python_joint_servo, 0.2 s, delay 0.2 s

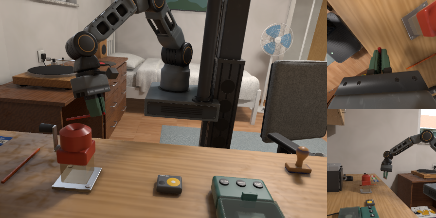R joints -59 41 83 24 57 68, 281 495 116, -28 21 -94, 40 91 8, 6. Torso joints 414. Camera 72 1139 371, 3 -94 -34, -100 -5 6
arm.servo_j([-1.031, 0.715, 1.448, 0.425, 0.986, 1.193])
arm.gripper.move(0.006)
torso.move(0.414)

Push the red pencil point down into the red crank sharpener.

arm.servo_j([-0.958, 0.692, 1.377, 0.742, 1.145, 1.102])
arm.gripper.move(0.000)
